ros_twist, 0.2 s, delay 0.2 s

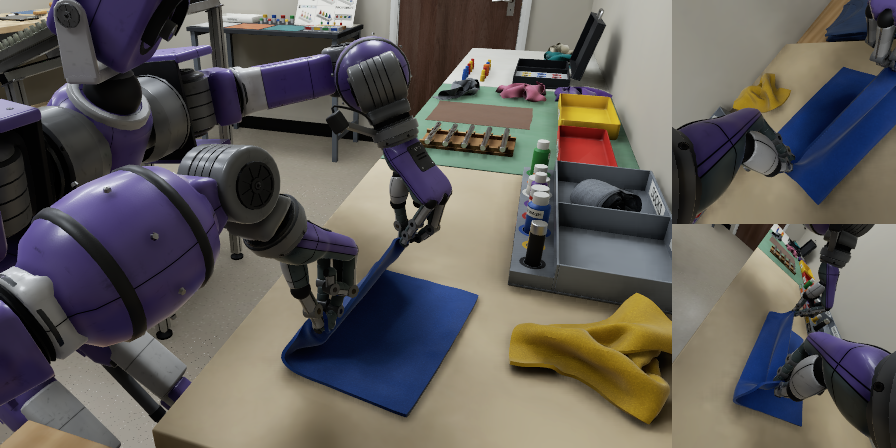R 440 -85 78, 15 -5 -99, 34 94 0, 0, tips 15 39 125, 23 51 125, 6 46 125, -10 43 56. L 488 132 84, -14 9 -99, -92 36 17, 0, tips 14 -40 125, 23 -48 125, 5 -48 125, -10 -43 56. Base. Camera 629 -566 455, -30 84 -45, 94 34 0

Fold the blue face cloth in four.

right_twist: {linear: {x: 0.071, y: -0.011, z: -0.018}, angular: {x: 0.00, y: 0.00, z: 0.00}}
right_gripper: {position: 0.000}
right_thumb: {thumb_x: 0.000, thumb_y: 0.000, thumb_z: 0.000}
right_index: {index_x: 0.000, index_y: 0.000, index_z: 0.000}
right_middle: {middle_x: 0.000, middle_y: 0.000, middle_z: 0.000}
right_ring: {ring_x: 0.000, ring_y: 0.000, ring_z: 0.000}
left_twist: {linear: {x: 0.065, y: -0.007, z: -0.026}, angular: {x: 0.08, y: 0.13, z: 0.10}}
left_gripper: {position: 0.000}
left_thumb: {thumb_x: 0.000, thumb_y: 0.000, thumb_z: 0.000}
left_index: {index_x: 0.000, index_y: 0.000, index_z: 0.000}
left_middle: {middle_x: 0.000, middle_y: 0.000, middle_z: 0.000}
left_ring: {ring_x: 0.000, ring_y: 0.000, ring_z: 0.000}
cmd_vel: {linear: {x: 0.000, y: 0.000}, angular: {z: 0.00}}
